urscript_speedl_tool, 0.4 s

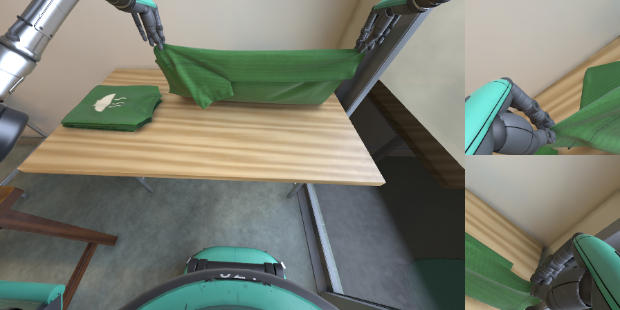R 384 191 533, 1 98 18, 5 -18 98, 0, tips 15 40 125, 22 53 126, 6 54 126, -13 46 122, -27 49 109. L -228 189 567, 0 98 18, -4 18 -98, 0, tips 16 -38 126, 22 -52 126, 9 -52 126, -13 -47 121, -28 -49 109. Base. Head 3 46. Camera 1261, -1 81 58, 100 1 0

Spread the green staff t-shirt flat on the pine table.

speedl(in_tool([0.000, -0.054, 0.041, -0.04, -0.01, 0.00]), a=5) # right
rq_move(255) # right
set_thumb([0.000, 0.000, 0.000]) # right
set_index([0.000, 0.000, 0.000]) # right
set_middle([0.000, 0.000, 0.000]) # right
set_ring([0.000, 0.000, 0.000]) # right
set_little([0.000, 0.000, 0.000]) # right
speedl(in_tool([-0.001, 0.052, 0.040, 0.03, 0.00, 0.00]), a=5) # left
rq_move(255) # left
set_thumb([0.000, 0.000, 0.000]) # left
set_index([0.000, 0.000, 0.000]) # left
set_middle([0.000, 0.000, 0.000]) # left
set_ring([0.000, 0.000, 0.000]) # left
set_little([0.000, 0.000, 0.000]) # left
set_base([0.000, 0.000, 0.000])
set_head([0.00, 0.00])
